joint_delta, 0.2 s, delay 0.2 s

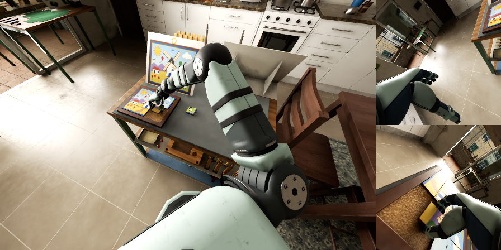R joints 120 5 6 78 -14 -13 -32, 629 -129 40, -1 -1 -100, 81 59 -1, 46, tips 14 9 105, 20 67 105, 5 67 105, -8 36 47. L joints 170 63 37 111 75 -8 -42, 453 380 261, 0 0 -100, -99 -15 0, 81, tips 13 10 103, 18 -89 104, 3 -89 105, -11 -90 102. Torso joints 634. Base. Head -30 55. Camera 116 -34 576, 49 -29 -82, -50 -87 0

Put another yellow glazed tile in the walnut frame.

R497543505541444596453503t500498500i500501500m500502500r500500500 B500500500
